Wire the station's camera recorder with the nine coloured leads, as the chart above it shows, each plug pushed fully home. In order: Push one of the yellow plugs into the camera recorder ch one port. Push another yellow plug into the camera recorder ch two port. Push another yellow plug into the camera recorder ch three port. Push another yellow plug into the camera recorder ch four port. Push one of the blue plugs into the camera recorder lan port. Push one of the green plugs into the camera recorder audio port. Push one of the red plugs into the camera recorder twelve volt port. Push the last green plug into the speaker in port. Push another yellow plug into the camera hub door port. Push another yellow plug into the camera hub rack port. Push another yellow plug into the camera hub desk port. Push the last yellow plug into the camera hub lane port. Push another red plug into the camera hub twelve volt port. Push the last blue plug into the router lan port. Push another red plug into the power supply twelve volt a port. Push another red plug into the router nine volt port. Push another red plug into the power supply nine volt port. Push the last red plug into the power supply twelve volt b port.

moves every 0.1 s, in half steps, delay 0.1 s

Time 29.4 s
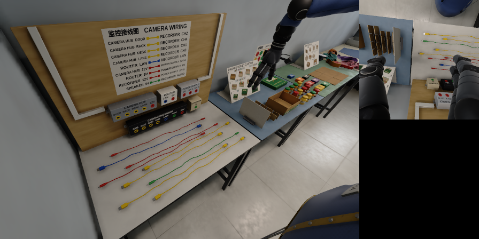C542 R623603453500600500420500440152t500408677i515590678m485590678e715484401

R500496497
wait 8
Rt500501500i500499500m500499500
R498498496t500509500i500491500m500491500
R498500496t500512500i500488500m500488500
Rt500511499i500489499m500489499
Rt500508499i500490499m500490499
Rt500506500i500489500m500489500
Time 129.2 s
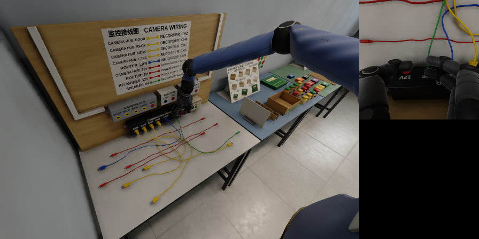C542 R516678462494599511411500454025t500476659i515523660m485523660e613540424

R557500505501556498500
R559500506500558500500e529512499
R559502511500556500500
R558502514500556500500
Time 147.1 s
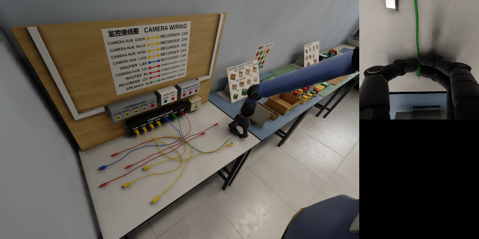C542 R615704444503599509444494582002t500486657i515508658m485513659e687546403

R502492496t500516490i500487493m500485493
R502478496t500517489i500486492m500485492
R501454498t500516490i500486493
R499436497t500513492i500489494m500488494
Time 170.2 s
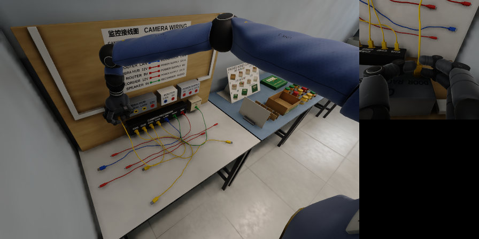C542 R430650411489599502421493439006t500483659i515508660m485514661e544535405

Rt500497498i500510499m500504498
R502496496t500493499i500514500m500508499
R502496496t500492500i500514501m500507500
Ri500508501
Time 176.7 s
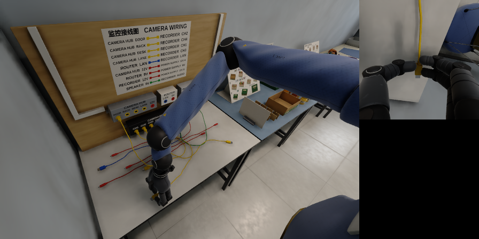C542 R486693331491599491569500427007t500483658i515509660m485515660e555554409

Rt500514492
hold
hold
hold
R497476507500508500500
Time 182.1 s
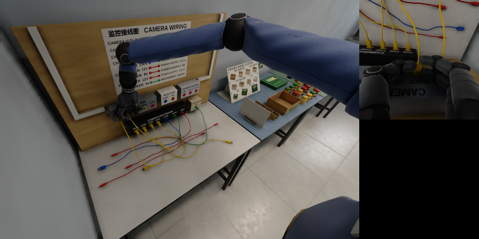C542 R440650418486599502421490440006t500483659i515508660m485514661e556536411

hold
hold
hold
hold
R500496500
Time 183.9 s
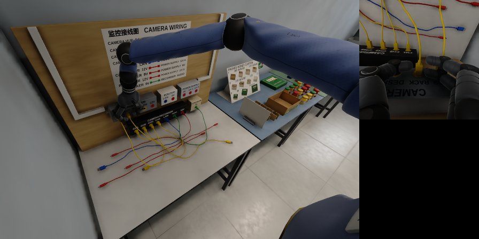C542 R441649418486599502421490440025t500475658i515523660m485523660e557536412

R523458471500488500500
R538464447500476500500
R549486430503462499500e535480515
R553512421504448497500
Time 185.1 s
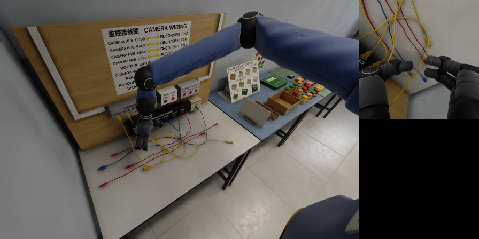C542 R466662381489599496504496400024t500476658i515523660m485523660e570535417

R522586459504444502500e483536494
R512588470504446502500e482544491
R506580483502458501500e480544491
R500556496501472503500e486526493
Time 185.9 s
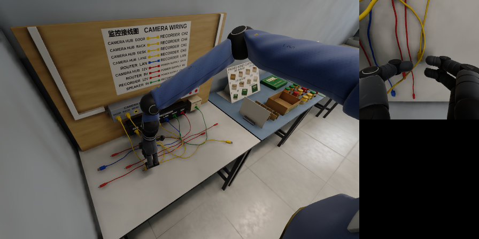C542 R470687374489599493551500414024t500476658i515523660m485523660e565545414

hold
R499498497500502500500
R497502496497512507500
R498508495493522514500
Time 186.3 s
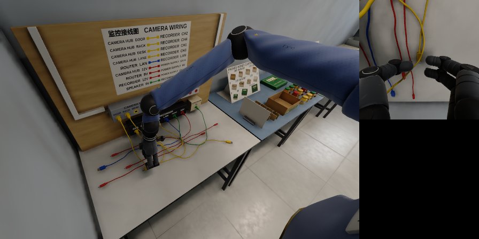C542 R470687373489599493550500413024t500476658i515523660m485523660e564545414

R500512496491528518500
R501512494492528521500
R501512494492528521500
R498510495494530522500
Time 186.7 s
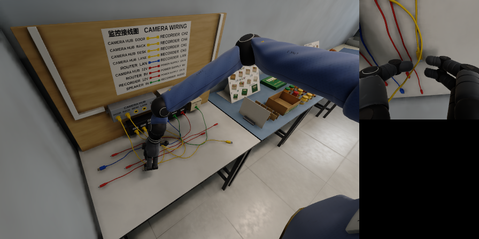C542 R469690372475596491532500405024t500476658i515523660m485523660e575552417

R499512493495530520500
R501512494497528521500
R503514495499526521500
R503518495499524520500e551542500
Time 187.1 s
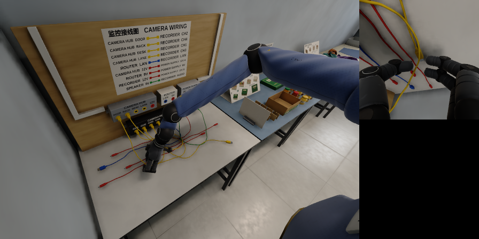C542 R468693372460592495512500401024t500476658i515523660m485523660e587561419

R502520496498516513500e530532497
R499520497499506506500e511520496
R499514497
hold
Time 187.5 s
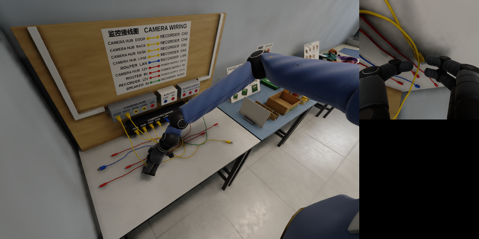C542 R468697372454589498503500400024t500476658i515523660m485523660e593567418

hold
hold
hold
Rt500504500i500496500m500496500
R499496497i500495500m500495500
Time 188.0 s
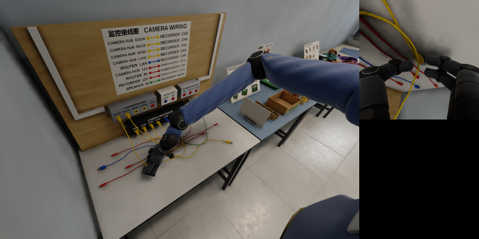C542 R469698372453588498503500400024t500476658i515523660m485523660e593568418

Rt500504500i500495500m500495500
Rt500503500i500495500m500495500
R501496498t500503500i500495500m500495500
Rt500503500i500495500m500495500
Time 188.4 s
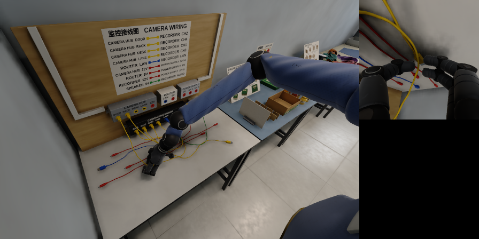C542 R468697372453588498503500400014t500481658i515517660m485517660e593568418

Rt500504500i500495500m500495500
Rt500504500i500495500m500495500
Rt500504500i500495500m500495500
Rt500504500i500495500m500496500
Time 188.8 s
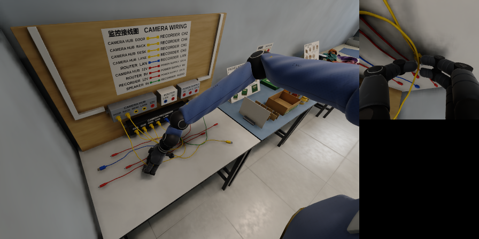C542 R468697372453588498503500400005t500484659i515512660m485512660e594567418

Rt500504500i500495500m500495500
Rt500505500i500495500m500495500
Rt500505499i500495499m500495499
R500496500t500505496i500496497m500496497
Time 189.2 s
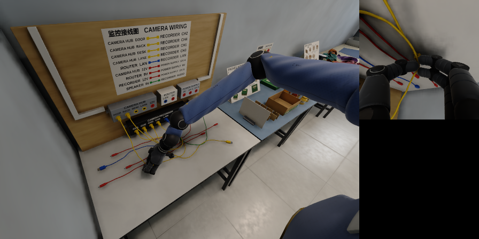C542 R468697372453588498503500400000t500488660i515507661m485507661e593567418

R507492512500502500500t500512491i500490493m500490493
R518486528500506500500t500518487i500485490m500484490
R527486546500510500500t500520486i500484490m500484490
R531492555500514500500t500519487
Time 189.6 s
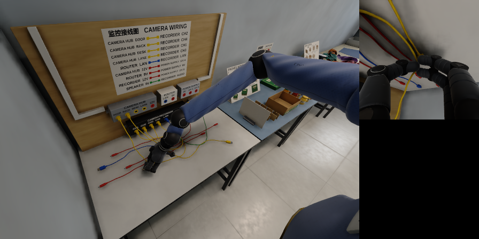C542 R469696374453588499502500400000t500490659i515506660m485505660e596567419

R531500559500518500500e544496505
R531506557500518500500e536496504
R528508549502514501500
R522510537502510501500
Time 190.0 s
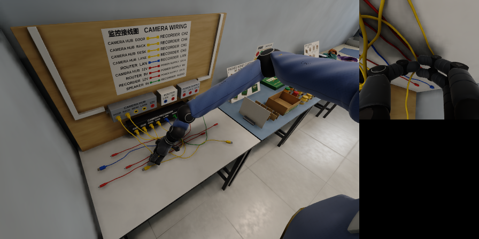C542 R477696388453588504489499401000t500491659i515506660m485504659e605565420

R513508519
hold
hold
hold
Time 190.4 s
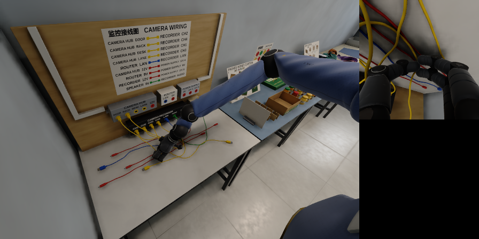C542 R480698393453588507485500401000t500491659i515506660m485504659e609566420

R499500497t500516488i500487491m500489492
R501504498t500504494i500498496m500500497
Rt500491499i500512500m500514500
Rt500486501i500516501m500518501
R499498497t500484502i500517502m500519502
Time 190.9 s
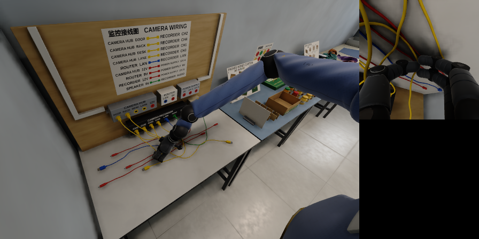C542 R480699393453588507485500401000t500490657i515507658m485505658e609566420

Rt500491501i500509501m500510501
Rt500498500i500503500m500503500
Rm500499500
hold
R499494497
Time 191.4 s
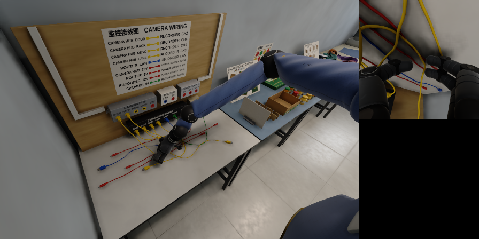C542 R480699393453588507485500401025t500476658i515523660m485523660e608566420

R503478493
R506462487501498498500
R505456480499488493500
R503458470500476487500e474458508
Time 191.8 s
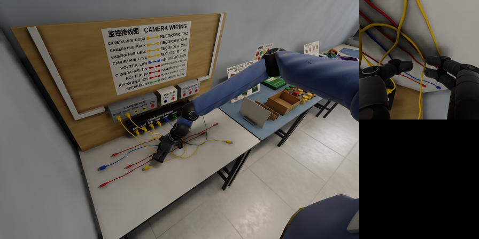C542 R481694392454588506486500401024t500476658i515523660m485523660e610565420

R500464467500468482500e459454507
R498472463501466480500e447460504
R492482461501464480500e432466499
R487486458501464480500
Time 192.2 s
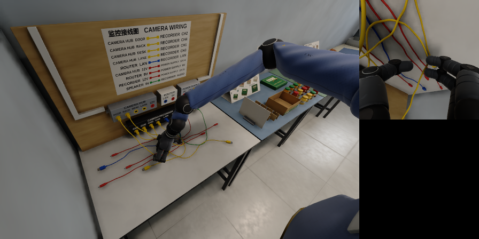C542 R481688386462593498506501400024t500476658i515523660m485523660e603556422

R481490462503466479500
R475494464505466480500
R468500465507464481500
R465502472507466481500
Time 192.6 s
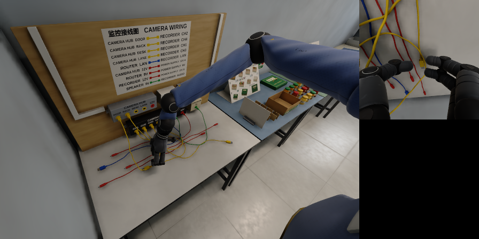C542 R477687377478597492533500406024t500476658i515523660m485523660e586551420

R463504476508470484500
R465506481506476487500
R477504489503486493500
hold
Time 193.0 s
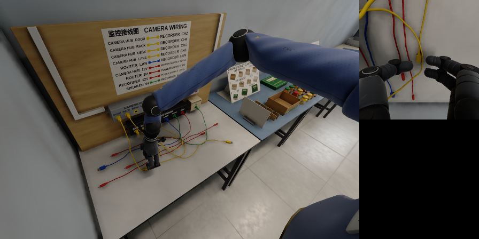C542 R470688373489599493552500414024t500476658i515523660m485523660e567548415

R501496498
hold
hold
hold
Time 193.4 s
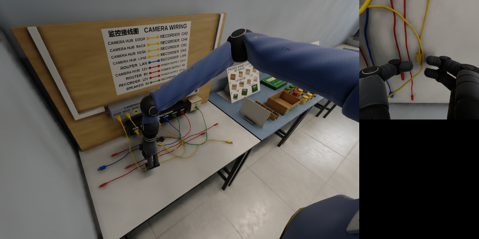C542 R470688373490599493552499415024t500476658i515523660m485523660e565548414

hold
hold
hold
R494494490497518505500e513508504
R488492483496538513500e537522511
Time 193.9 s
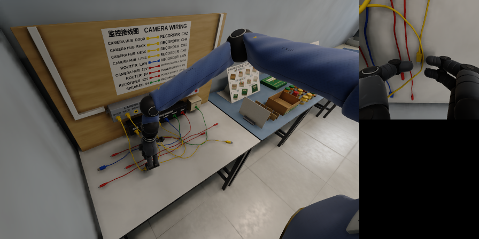C542 R470688373490599493552500415024t500476658i515523660m485523660e565548414

R485492480493548519500e549536513
R484494481493548519500e552540512
R484496481495548520500e543540507
R482498482497548521500e538540505
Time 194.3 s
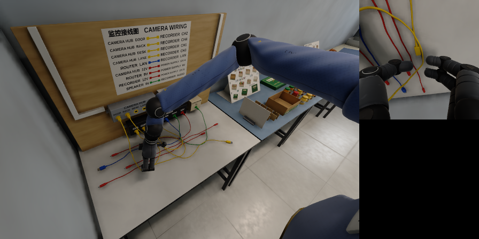C542 R466687370477597494524500403024t500476658i515523660m485523660e572553416

R481502484500546522500e530542501
R481506484501546521500
R484512488503548521500
R487518489504546520500
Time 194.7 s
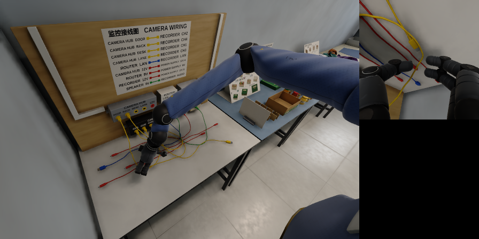C542 R462688368463593504490500401024t500476658i515523660m485523660e577561416

R490526493505540518500
R490532493507532514500e493548486
R495534496505518507500
R497526496503506504500
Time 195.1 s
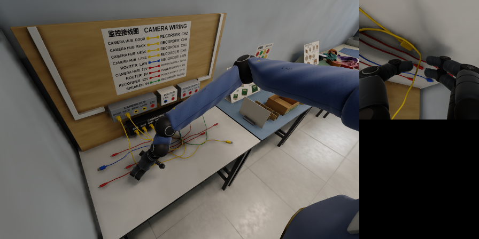C542 R459693367455588519461500408024t500476658i515523660m485523660e577572413

R501514498
hold
hold
hold
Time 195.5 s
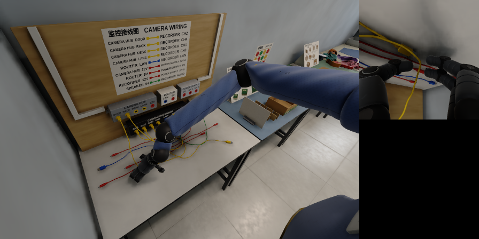C542 R459697367455587521459500409024t500476658i515523660m485523660e577575412

R499500497t500504500i500496500m500496500
Ri500495500
R499500497t500504500i500495500m500495500
R499498497t500503500i500495500m500495500
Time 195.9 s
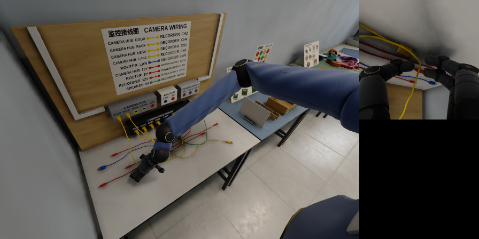C542 R459698367454587521459500409017t500479658i515519660m485519660e577575412

Rt500503500i500495500m500495500
R499496497t500503500i500495500m500495500
Rt500503500i500495500m500495500
Rt500504500i500495500m500495500
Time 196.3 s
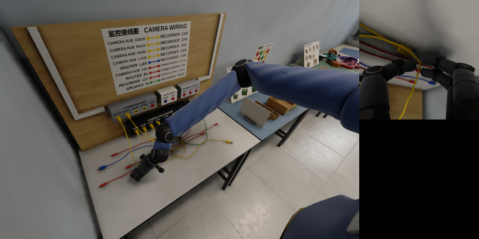C542 R459698367454587521459500409008t500483659i515514660m485514660e577575412

Rt500504500i500495500m500495500
Rt500504500i500495500m500495500
Rt500504500i500495500m500495500
Rt500505500i500495500m500495500
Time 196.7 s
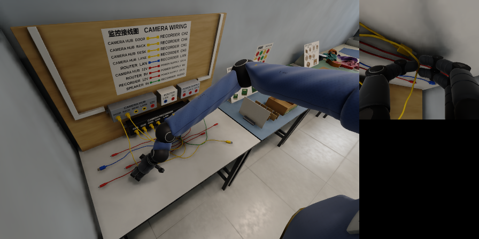C542 R459698367454587521459500409000t500487659i515509660m485509660e577575412

Ri500495500m500495500
R500496500t500505497i500496498m500496498
R500484509t500512491i500489493m500490493
R501470521t500519486i500484489m500484489
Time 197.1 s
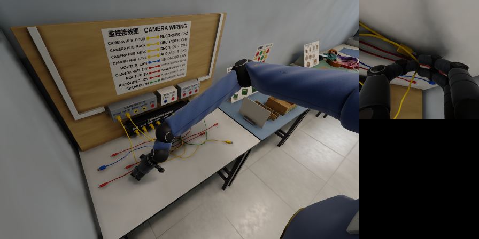C542 R459698367454587521459500409000t500488660i515507662m485506662e577575412

R510460540499494497500t500520486i500483489m500484489
R521462554498488495500m500486491e540452523
R532472562497486492500e551454524
R541486562497486492500e557464520
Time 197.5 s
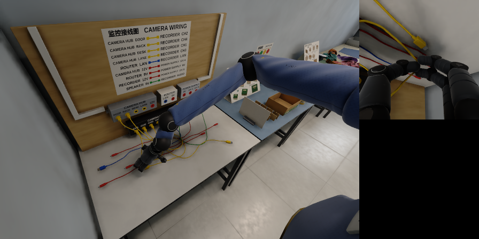C542 R462690376455588518464500407000t500491658i515506660m485502659e583569416

R547498560499486493500e558474517
R548510556498486495500e556482513
R549526546497486492500
R545540535497488492500
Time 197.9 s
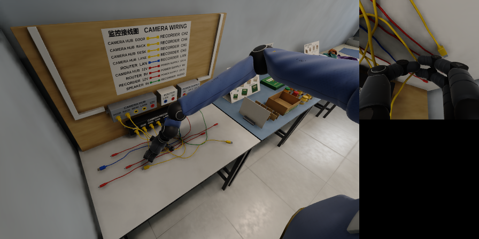C542 R472692389458590512474500404000t500491658i515506660m485502659e594562419

R531540519500492496500
R519536507501496498500
R508520502
R503506499
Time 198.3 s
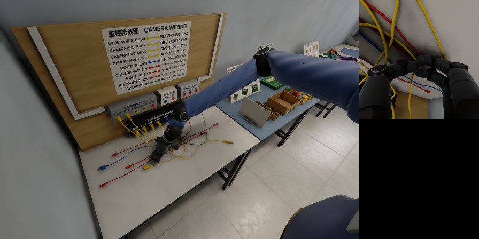C542 R477699393460591509479500402000t500491658i515506660m485502659e599565420

hold
hold
Rt500517487i500484490m500488492
R501500498t500510492i500492494m500496496
Rt500494498i500508499m500512500
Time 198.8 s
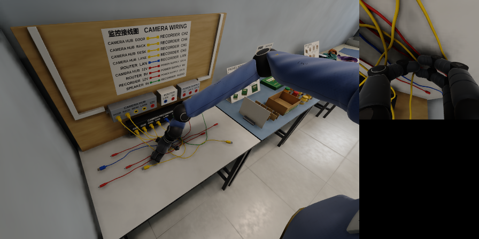C542 R478700393461591509479501402000t500491658i515506660m485502659e600565420

Rt500483502i500518501m500520501
Rt500481503i500520502m500523503
R499498497t500486502m500518502
Rt500495500i500506500m500508501
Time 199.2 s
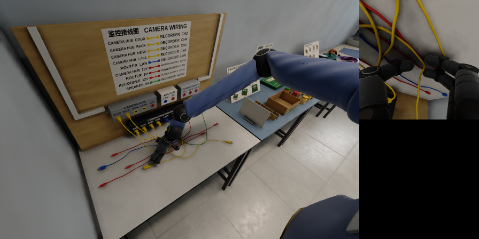C542 R478701393461591509479500402025t500475659i515523660m485522660e600565419

Rt500500499i500501500m500502500
Rm500499500
hold
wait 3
R493494492498486495500t500493500i500507500m500507500
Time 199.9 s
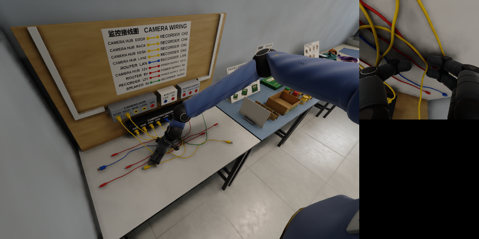C542 R478701393460591509479500402030t500473658i515526660m485526660e599566419

R484492488499472488500
R478492485498466486500m500505500e444474497
R478494485499466484500
R479496483501464485500
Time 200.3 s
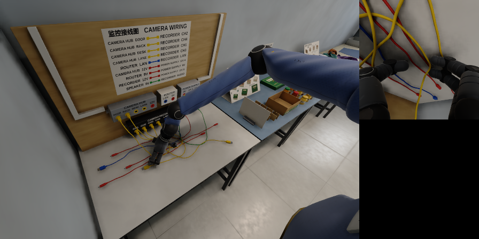C542 R475700391465594502495500400043t500467658i515532660m485532660e593562419

R479498483503464484500
R479498483503466484500
R479496483503466484500
R479498483503466484500e421478480
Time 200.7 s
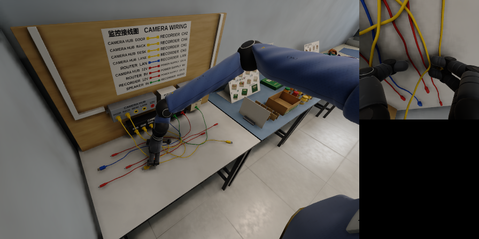C542 R471700388478597495523500403044t500466658i515533660m485532660e579558417

R479498483505466485500
R475496483505474489500
R478498485503482493500
R485498489
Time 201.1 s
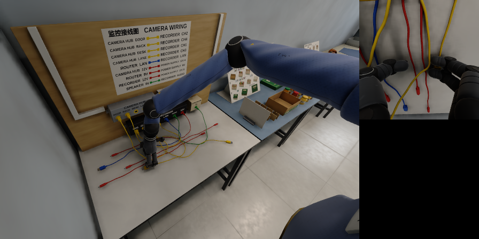C542 R467700385487599494542500409044t500466658i515533660m485532660e565554413

R495498496501498498500
R500498496501500498500
hold
hold
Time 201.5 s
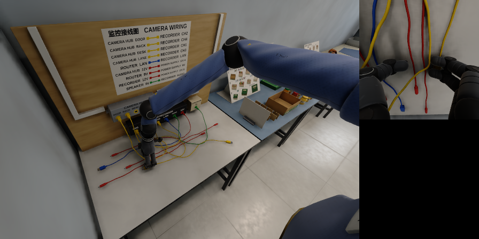C542 R465701384489599494546500411044t500466658i515533660m485532660e561553412

hold
hold
hold
hold
